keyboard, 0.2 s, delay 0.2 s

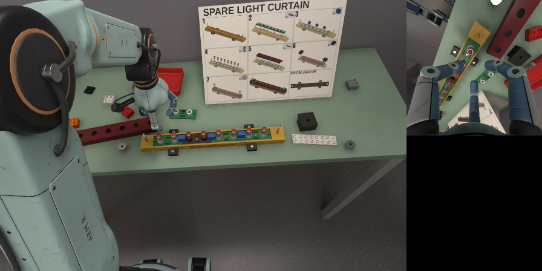R -169 608 442, -1 100 0, -7 0 100, 46, tips 0 -31 147, 27 16 146, -27 15 146. Base. Camera 722, -6 85 53, 100 7 0

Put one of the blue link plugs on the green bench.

> d13 f20 s2 e1
